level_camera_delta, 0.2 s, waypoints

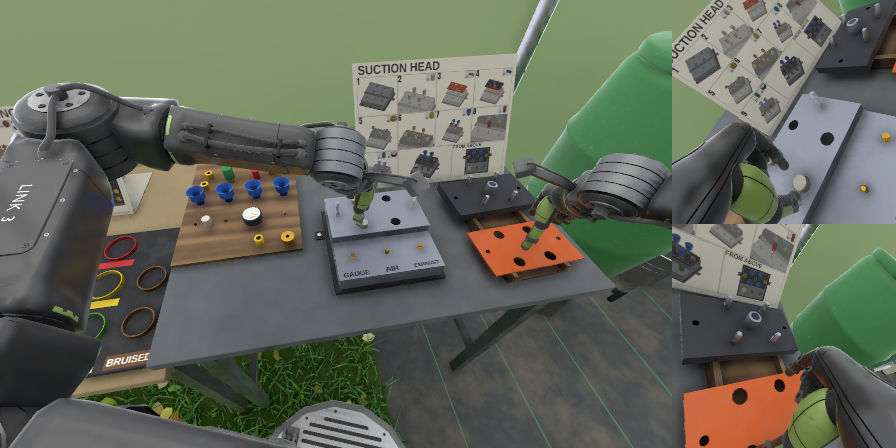R 391 421 359, -1 100 2, 53 -1 85, 59, tips 15 -4 124, 15 98 125, 6 44 74, -10 40 66, -21 39 60. L 53 403 381, 0 100 0, -36 0 -93, 15, tips 15 -26 125, 15 -68 125, 6 -44 63, -10 -42 57, -22 -41 52. Base. Head 10 49. Camera 504, 0 75 66, 100 0 0

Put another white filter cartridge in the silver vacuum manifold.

R500500500t500500500i500500500m500500500r500501500l501500500 L467471504500500500501t501501500i500500500m500501508r500501505l501502505 B500500500
